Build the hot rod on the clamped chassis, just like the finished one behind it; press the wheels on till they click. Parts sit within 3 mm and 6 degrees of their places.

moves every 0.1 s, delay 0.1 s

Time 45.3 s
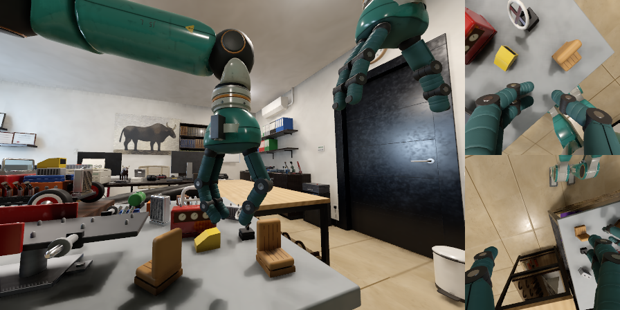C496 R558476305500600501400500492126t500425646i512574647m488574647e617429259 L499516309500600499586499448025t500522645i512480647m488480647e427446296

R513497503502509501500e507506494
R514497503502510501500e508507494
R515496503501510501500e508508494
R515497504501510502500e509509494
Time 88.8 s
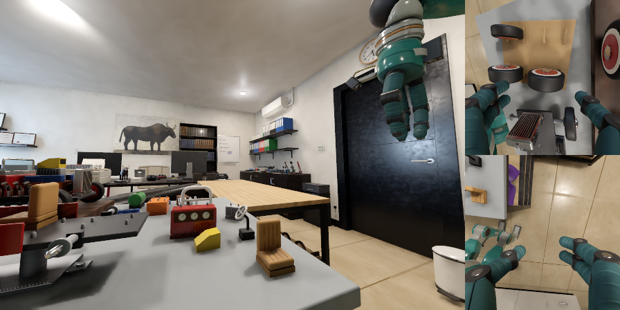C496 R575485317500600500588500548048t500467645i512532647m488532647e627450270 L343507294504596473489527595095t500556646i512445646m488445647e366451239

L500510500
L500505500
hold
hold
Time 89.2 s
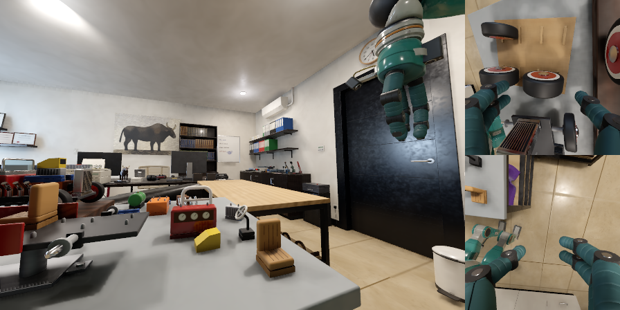C496 R575485317500600500588500548048t500467645i512532647m488532647e627450270 L343511294504596473488527595095t500556646i512445646m488445647e365452240

L501503500
L501508498
L500516496500501500500
L501522494
L501525493
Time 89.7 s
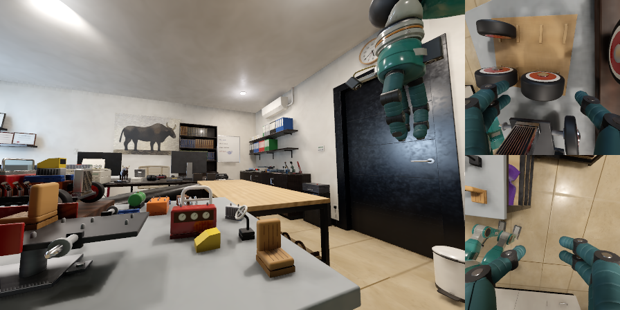C496 R575485317500600500588500548048t500467645i512532647m488532647e627450270 L343515293503596473489527596095t500556646i512445646m488445647e365453239

L501524493
L501518495
L500511497
L500505498
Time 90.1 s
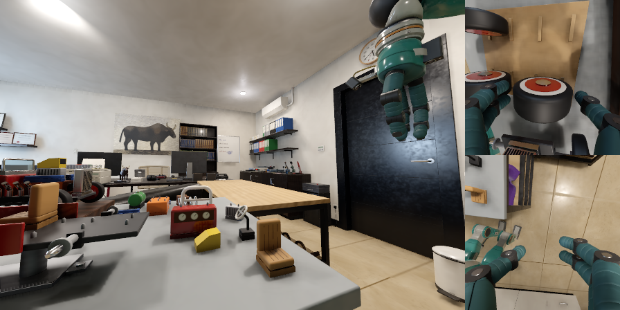C496 R575485317500600500588500548048t500467645i512532647m488532647e627450270 L344525291503596473489527596095t500556646i512445646m488445647e364455237

Lt500494500i500505500m500503500
Lt500493500m500504500
Li500506501
Lt500498500i500506501m500504500
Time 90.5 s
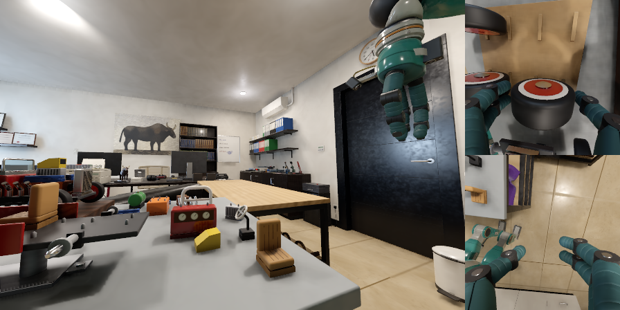C496 R575485317500600500588500548048t500467645i512532647m488532647e627450270 L344526290503596473489527596088t500552646i512448646m488447647e364455236

Li500505500m500504500
Lt500499500m500504500
Lt500503500i500499500m500504500
Li500498500m500504500
Lm500504500
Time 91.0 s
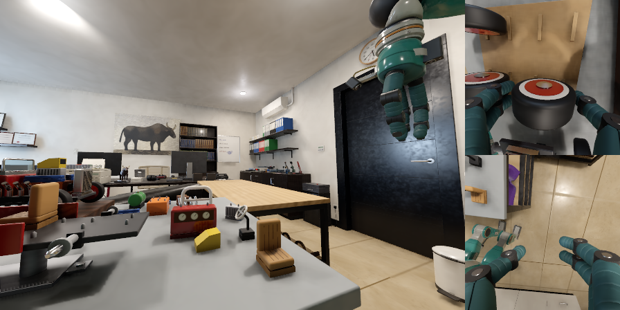C496 R575485317500600500588500548048t500467645i512532647m488532647e627450270 L343526290503596473489527596082t500551646i512452647m488452647e364455236

Lm500505500
Lt500490500i500505500m500505500
Lt500474498i500518499m500516499
Lt500461493i500528497m500527496
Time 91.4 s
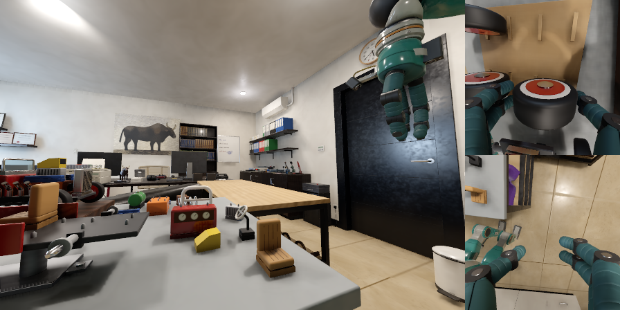C496 R575485317500600500588500548048t500467645i512532647m488532647e627450270 L343526290503596473489527596081t500552646i512452647m488455647e364455236

Lt500460491i500530495m500532494
L500499500t500460490i500532494m500534493
L500493500
L500484500m500535493
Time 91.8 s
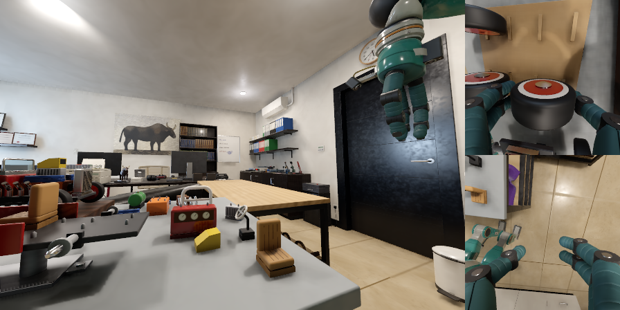C497 R575485317500600500588500548048t500467645i512532647m488532647e627450270 L343525290503596473489527596075t500547645i512454647m488455647e364455236

L500471500
L500460500
L500454500
L500451501
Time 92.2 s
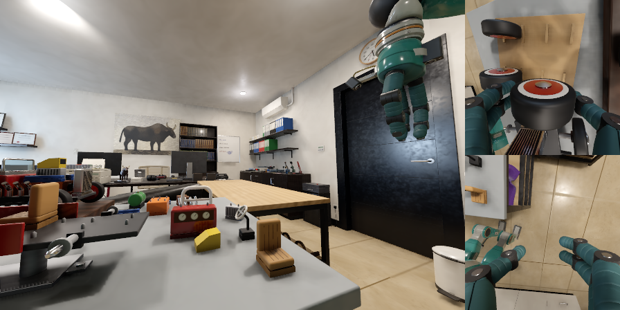C496 R575485317500600500588500548048t500467645i512532647m488532647e627450270 L343511290503596473489527596075t500547645i512454647m488455647e364454235

L503451502e504489507
L508453504500501500500e505487508
L523465513501509500500e506488506
L539479522503517500500e505490508
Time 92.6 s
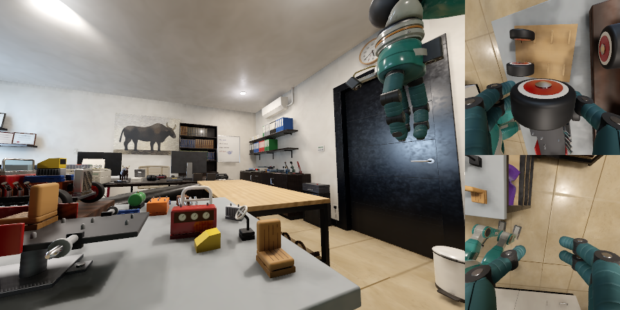C496 R575485317500600500588500548048t500467645i512532647m488532647e627450270 L346491292503597474491526596075t500547645i512454647m488455647e366449237

L550492528504522500500e505492510
L554501530504523499500
L555505531504523499500
L555505531505523498500
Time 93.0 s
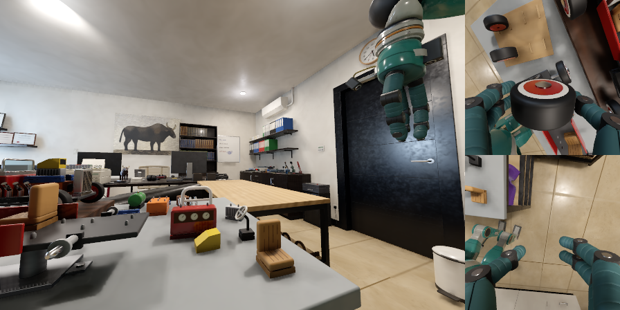C496 R575485317500600500588500548048t500467645i512532647m488532647e627450270 L368488304495598480524521595075t500547645i512454647m488455647e368446241

L555505531505523497500
L555505531505523497500e514491526
L555505531504523497500e517490528
L555504531504523497500
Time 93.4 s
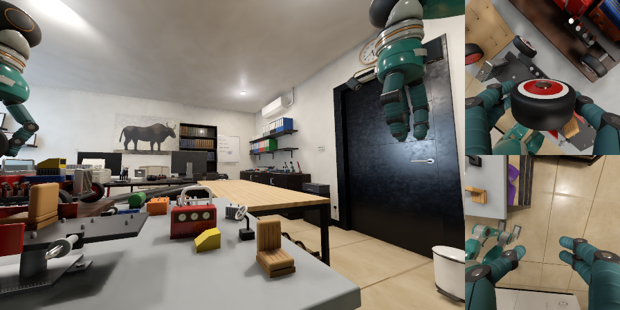C497 R575485317500600500588500548048t500467645i512532647m488532647e627450270 L392490317493599489556513582075t500547645i512454647m488455647e373443252

L555504532504523496500
L555504532504523496500
L554504531503523496500
L552506529502522496500e528499531
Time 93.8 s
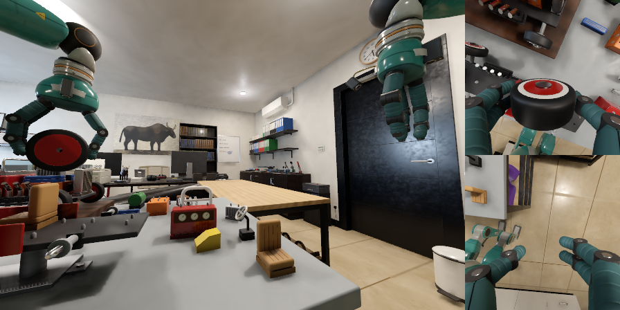C497 R575485317500600500588500548048t500467645i512532647m488532647e627450270 L417492331495600496582506558075t500547645i512454647m488455647e383441266

L543512524502519496500e523502525
L533517519502516496500e516507519
L520524512502510497500e508510513
L510528506501503499500
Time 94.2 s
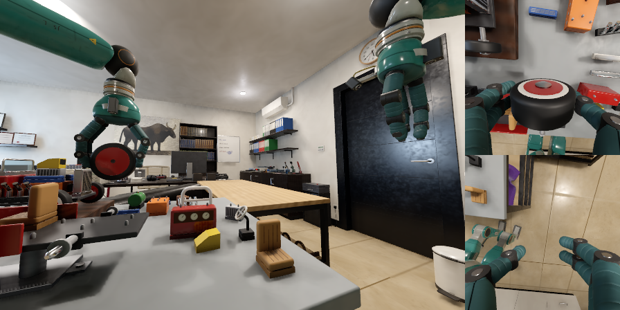C497 R575485317500600500588500548048t500467645i512532647m488532647e627450270 L435498341500600499594500534075t500547645i512454647m488455647e393442278

L504530502
L501531500
L500532500
L500530500
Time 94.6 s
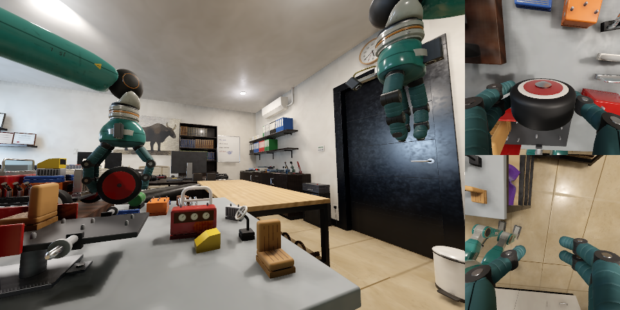C497 R575485317500600500588500548048t500467645i512532647m488532647e627450270 L436512342500600500594500533075t500547645i512454647m488455647e393447281

L500525500
L500517499
L500509499
hold
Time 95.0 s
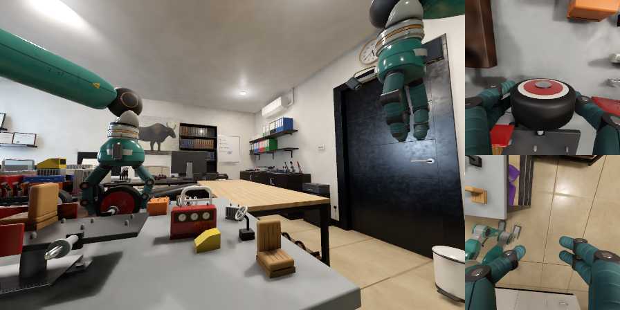C497 R575485317500600500588500548048t500467645i512532647m488532647e627450269 L437522342500600500594500533075t500547645i512454647m488455647e393452282

hold
hold
L500501498502501501500
L501501496504501502500
L502501494503501501500
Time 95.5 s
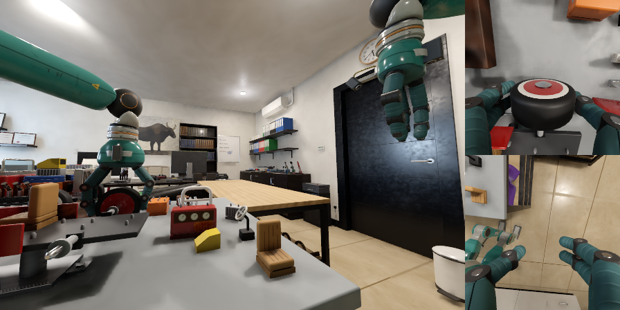C497 R575485317500600500588500548048t500467645i512532647m488532647e627450269 L437522341500600501595500532075t500547645i512454647m488455647e392452282

L502500492
L502500492e498495496
L503500492
L504500490
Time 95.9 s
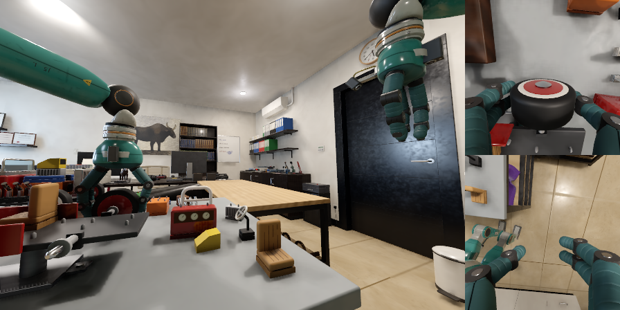C497 R575485317500600500588500548048t500467645i512532647m488532647e627450270 L437522339499600504595500531075t500547645i512454647m488455647e391451280

L504501488
L504501489
L504501488
L505501486
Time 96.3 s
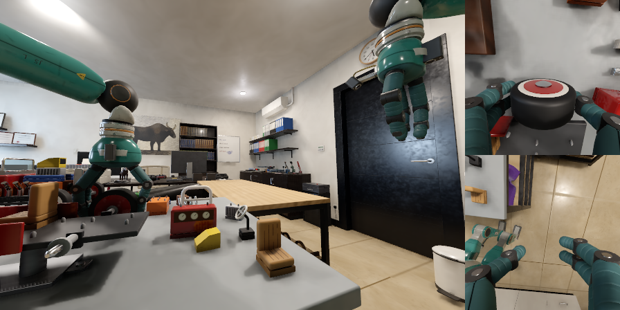C497 R575485317500600500588500548048t500467645i512532647m488532647e627450269 L439522335499600505595500532075t500547645i512454647m488455647e389450278

L506501484t500460490m500532494
L506501484
hold
L505501488
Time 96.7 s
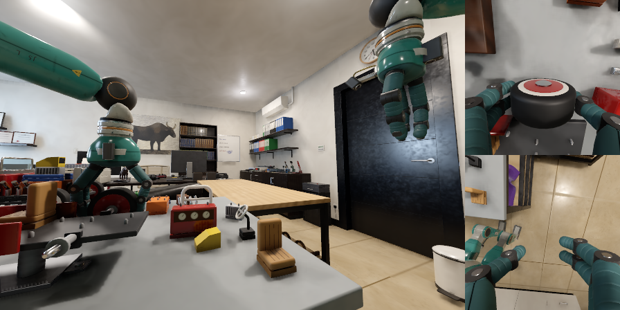C497 R575485317500600499588500548048t500467645i512532647m488532647e627450269 L439522334499600506595499532075t500547645i512454647m488455647e389449277

L503501491
L502501494
L501502497
L500501499
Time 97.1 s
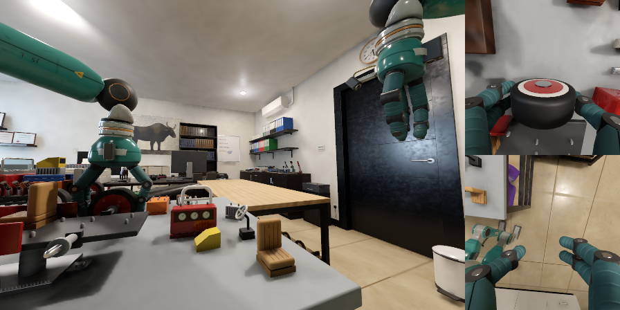C497 R575485317500600500588500548048t500467645i512532647m488532647e627450269 L439522335499600505595500531075t500547645i512454647m488455647e389450278

L499501501
hold
L499501501
hold
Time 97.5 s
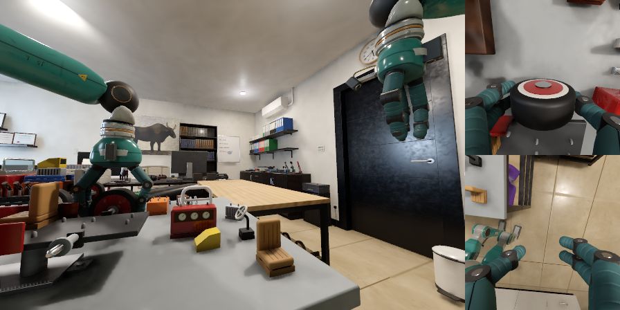C496 R575485317500600500588500548048t500467645i512532647m488532647e627450270 L438522336499600504595500531075t500547645i512454647m488455647e390450279

hold
L499502501t500479498i500516499m500517499
Lt500501500i500501500m500501500
Lt500501500i500499500m500499500
Lt500502500i500498500m500498500
Lt500502500i500497500m500497500
Lt500507500i500492500m500493500
Lt500507500i500494500
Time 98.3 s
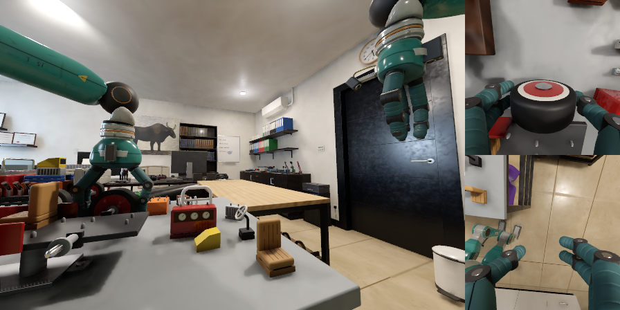C497 R575485317500600500588500548048t500467645i512532647m488532647e627450270 L438522336499600504595500531083t500551645i512451647m488451647e390451279

Lt500504500
hold
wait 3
L500497500
L500493500
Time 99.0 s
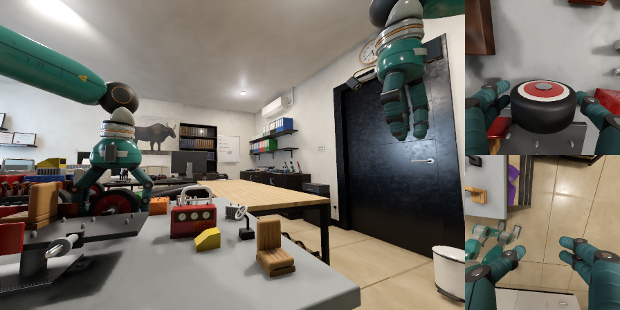C496 R575485317500600500588500548048t500467645i512532647m488532647e627450270 L438522336499600504595500532093t500556645i512446647m488446647e390451279

L500486500
L500477500
L501469500
L502464500e504482495
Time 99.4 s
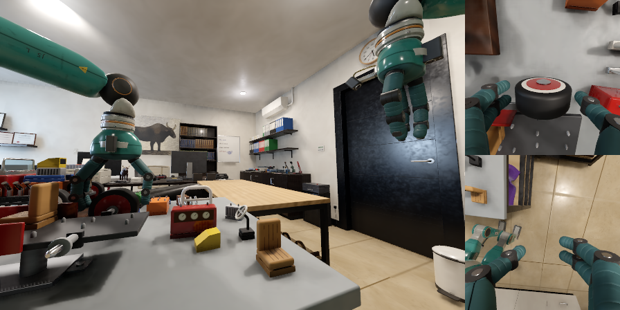C497 R575485317500600500588500548048t500467645i512532647m488532647e627450270 L438516336499600504595500532093t500556645i512446647m488446647e390448278

L509466500e509483500
L521471500
L534484501499501500500t500488500i500508500m500508500
L543498501t500484500i500512500m500512500
